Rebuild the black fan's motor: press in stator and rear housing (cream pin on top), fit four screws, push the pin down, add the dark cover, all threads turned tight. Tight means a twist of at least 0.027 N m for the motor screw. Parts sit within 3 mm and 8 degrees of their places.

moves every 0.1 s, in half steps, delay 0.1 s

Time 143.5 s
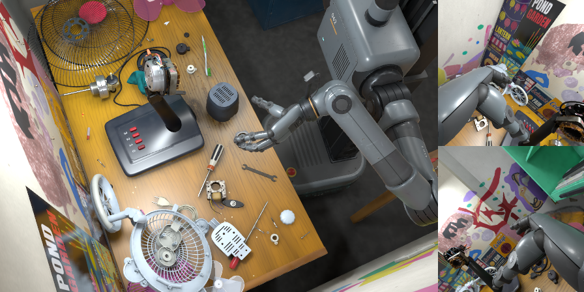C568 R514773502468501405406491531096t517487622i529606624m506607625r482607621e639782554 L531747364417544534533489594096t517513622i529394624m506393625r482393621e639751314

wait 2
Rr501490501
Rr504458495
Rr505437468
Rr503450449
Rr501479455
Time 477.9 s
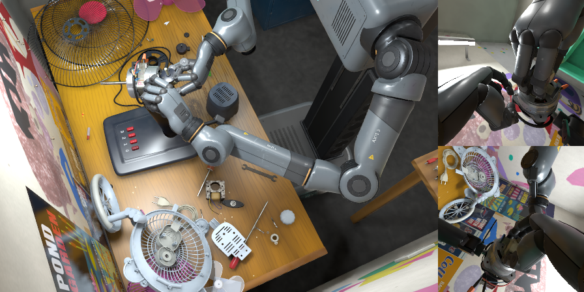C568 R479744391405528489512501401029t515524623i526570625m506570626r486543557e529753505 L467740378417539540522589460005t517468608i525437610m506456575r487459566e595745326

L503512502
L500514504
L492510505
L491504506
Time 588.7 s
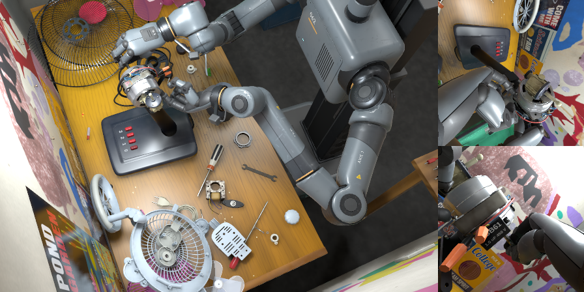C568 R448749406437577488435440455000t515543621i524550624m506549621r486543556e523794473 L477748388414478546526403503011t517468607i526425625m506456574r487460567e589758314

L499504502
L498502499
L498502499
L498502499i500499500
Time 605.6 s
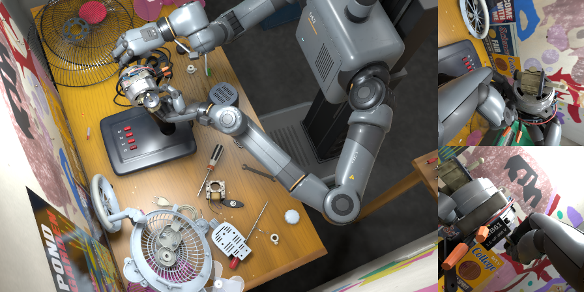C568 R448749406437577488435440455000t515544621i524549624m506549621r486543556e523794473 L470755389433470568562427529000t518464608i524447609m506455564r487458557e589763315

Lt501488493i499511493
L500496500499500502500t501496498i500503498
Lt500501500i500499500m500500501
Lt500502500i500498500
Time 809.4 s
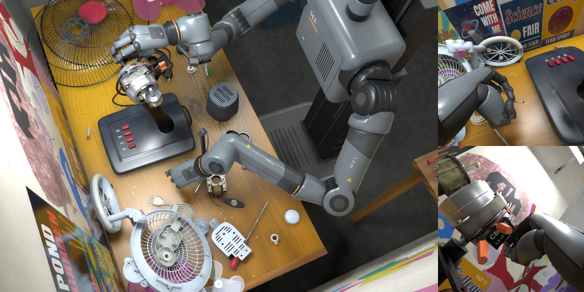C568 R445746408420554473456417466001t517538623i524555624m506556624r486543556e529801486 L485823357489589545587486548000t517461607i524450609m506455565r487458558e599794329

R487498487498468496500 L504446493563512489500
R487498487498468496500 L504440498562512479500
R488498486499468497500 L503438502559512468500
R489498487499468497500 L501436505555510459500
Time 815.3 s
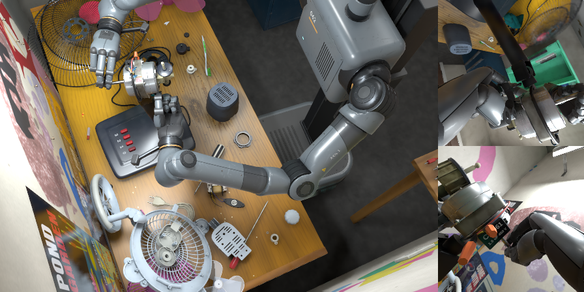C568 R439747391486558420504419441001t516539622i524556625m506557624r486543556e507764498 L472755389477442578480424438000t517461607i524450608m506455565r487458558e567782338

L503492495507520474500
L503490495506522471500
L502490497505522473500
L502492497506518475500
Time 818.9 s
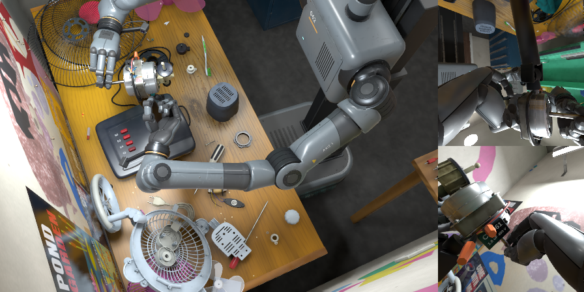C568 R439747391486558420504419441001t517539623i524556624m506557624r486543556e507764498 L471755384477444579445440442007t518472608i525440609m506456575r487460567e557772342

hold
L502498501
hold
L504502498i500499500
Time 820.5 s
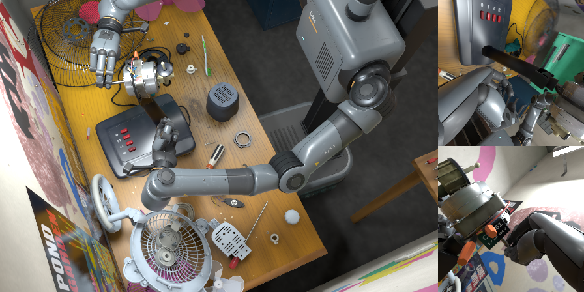C568 R439747391486558420504419441001t517539623i524556624m506557624r486543556e507764498 L480773376534469589526412459005t518468608i525439609m506456575r487460567e560774340

L528534512487522560500e512506488
L528536515487526560500
L529536518488528558500
L528534519489530557500
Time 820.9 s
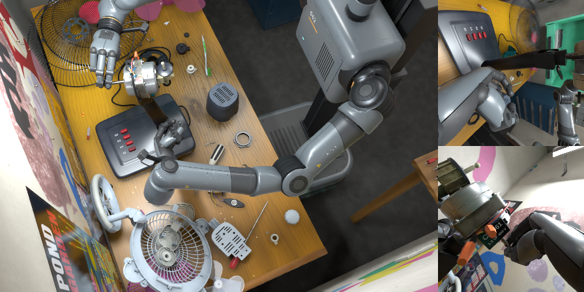C568 R439747390486558420504419441001t517539623i524556624m506557624r486543556e507764498 L487782379558498582555427459005t518468608i525439609m506456575r487460567e563777339

L529536522491532558500e512512496
L529538522492534556500e514504488
L530538520492536556500
L529538522493538554500
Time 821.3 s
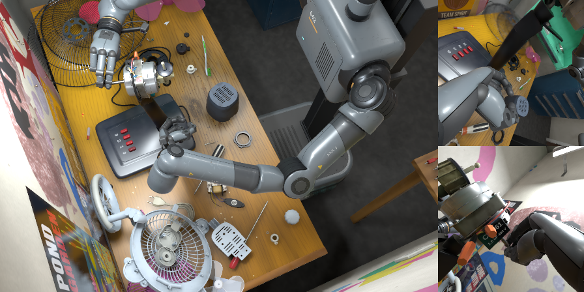C568 R439747390486558420504419441001t517539623i524556624m506557624r486543556e507764498 L493791383570529565569451447005t518468608i525439609m506456575r487460567e566779337

L529538522493538554500
L529540522494538552500
L527540521494540552500
L525540520494540552500
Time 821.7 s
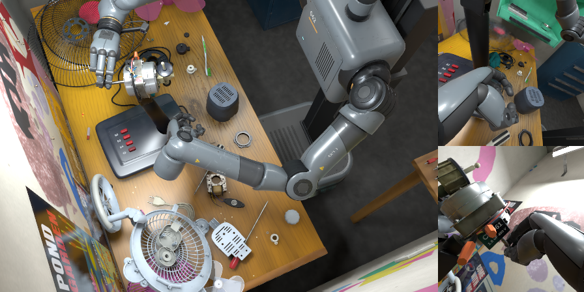C568 R439747391486558420504419441001t517539623i524556624m506557624r486543556e507764498 L499801386568560543566476429005t518468608i525439609m506456575r487460567e569784338

L525540517494540552500
L523542516495540551500
L521542512493542550500
L519542511492542551500
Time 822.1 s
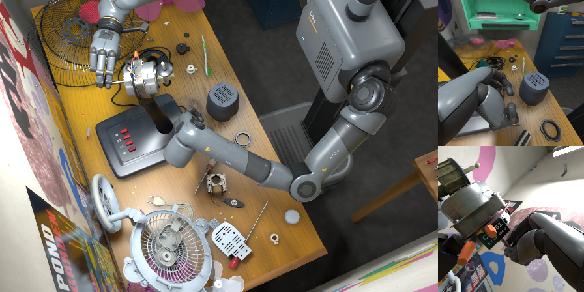C568 R439747391486558420504419441001t517539623i524556624m506557624r486543556e507764498 L503811389549584522547495412005t518468608i525439609m506456575r487460567e574789338

L518542509492542551500
Rt505527487m500486493 L515544507490540550500
L512544503488540551500
L509546501490538548500
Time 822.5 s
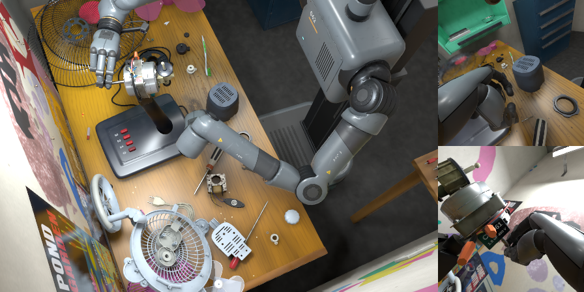C568 R439747391486558420504419441001t517539623i524556624m506557624r486543556e507764498 L506821390518598505518502402005t518468608i525439609m506456575r487460567e581793337

L505548499493524531500
L503550499
L502552501499502502500
L502548501
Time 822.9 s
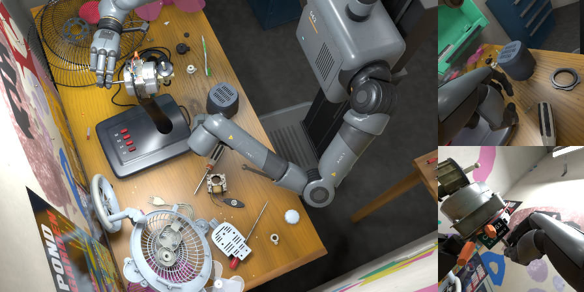C568 R439747391486558420504419441001t517539623i524556624m506557624r486543556e507764498 L506832390500600500503500400005t518468608i525439609m506456575r487460567e585796337

L502528501
L502508501
hold
hold
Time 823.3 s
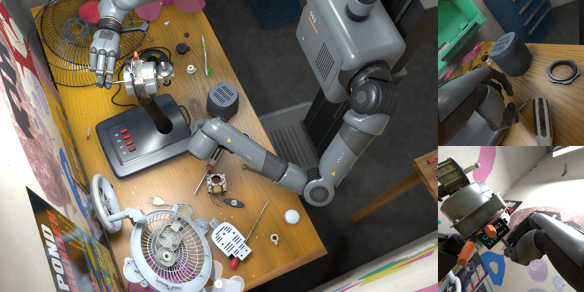C568 R439747391486558420504419441001t517539623i524556624m506557624r486543556e507764498 L506837390500600500502500400005t518468608i525439609m506456575r487460567e586796337

L502514497500494500500
L501526494500488500500
L501530494500488500500
L500526496500492500500
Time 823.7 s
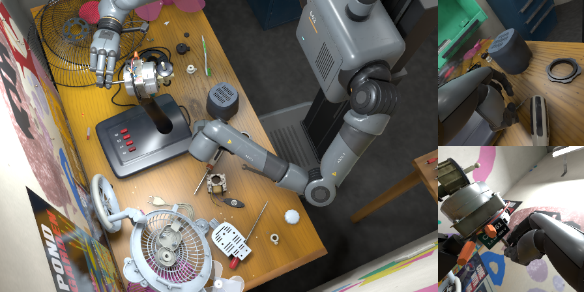C568 R439747390486558420504419441001t517539623i524556624m506557624r486543556e507764498 L506841389500600500508500400005t518468608i525439609m506456575r487460567e588798338

L501524498500496500500
L500520500
L502516501
L502514501
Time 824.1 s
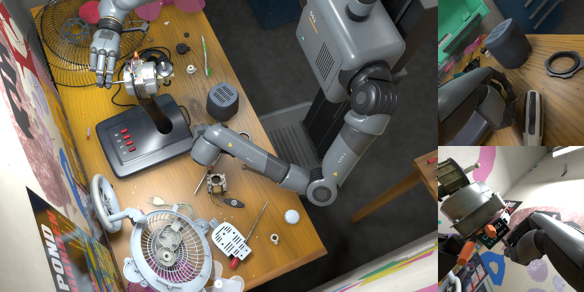C568 R439747391486558420504419441001t517539623i524556624m506557624r486543556e507764498 L506846389500600500510500401005t518468608i525439609m506456575r487460567e589799339

hold
hold
hold
L502502501
L502504501
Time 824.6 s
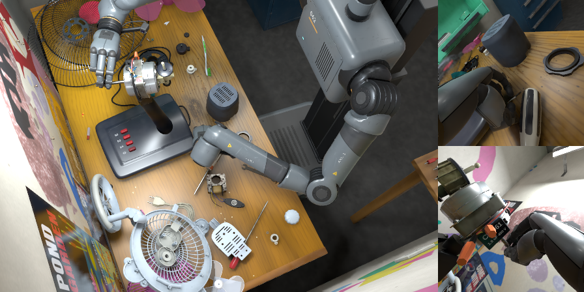C568 R439747391486558420504419441001t517539623i524556624m506557624r486543556e507764498 L506847389500600500510500401005t518468608i525439609m506456575r487460567e589799339

hold
Lt499500500
hold
hold
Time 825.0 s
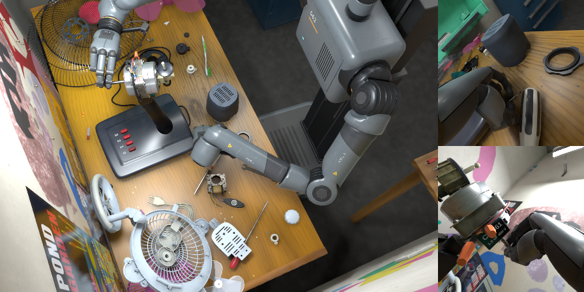C568 R439747391486558420504419441001t517539623i524556624m506557624r486543556e507764498 L506847389500600500510500401004t517468607i525439609m506456575r487460567e589799339

L501500505
L500500512
L500500516
L501498514
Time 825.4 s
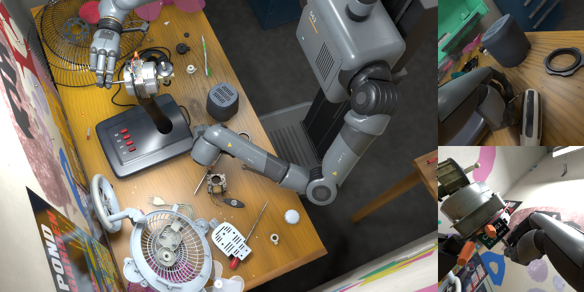C568 R439747391486558420504419441001t517539623i524556624m506557624r486543556e507764498 L506847390500600500510500401004t517468607i525439609m506456575r487460567e588800340

L501498514t500501501
L501500514
L501500514
L502500513
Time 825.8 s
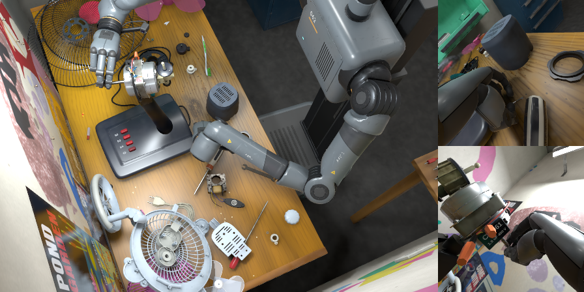C568 R439747391486558420504419441001t517539623i524556624m506557624r486543556e507764498 L506847393500600500510500401005t517469608i525439609m506456575r487460567e588800341

L501500510
L500500507t501500500
L501500505
hold
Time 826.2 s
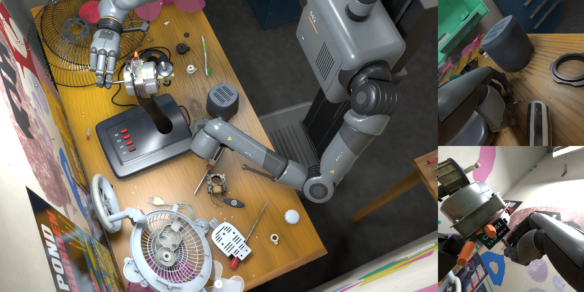C568 R439747391486558420504419441001t517539623i524556624m506557624r486543556e507764498 L506847395500600500510500401005t517469608i525439609m506456575r487460567e587800341

Lt500499500
hold
hold
hold
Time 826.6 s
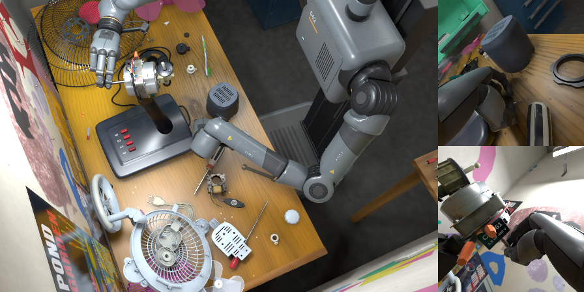C568 R439747391486558420504419441001t517539623i524556624m506557624r486543556e507764498 L506847395500600500510500401004t518468608i525439609m506456575r487460567e587800341

L500500500
hold
hold
L500500500500498500500
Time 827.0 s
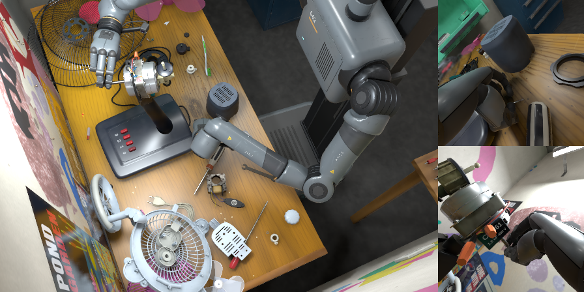C568 R439747391486558420504419441001t517539623i524556624m506557624r486543556e507764498 L506847395500600500510500401004t518468607i525439609m506456575r487460567e587800341

L498498496500488500500
L497496493499476502500
L497494493501472503500
L497496493502474501500
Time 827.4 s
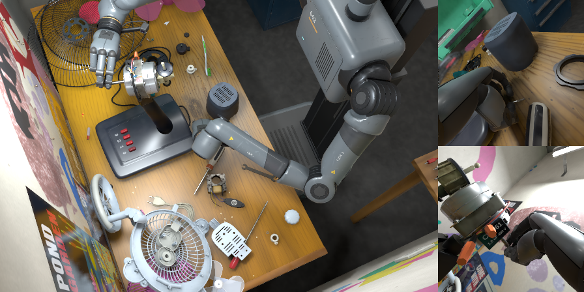C568 R439747390486558420504419441001t517539623i524556624m506557624r486543556e507764498 L505847394500600499522499402004t518468608i525439609m506456575r487460567e591802341

L499498495500482500500
hold
hold
hold
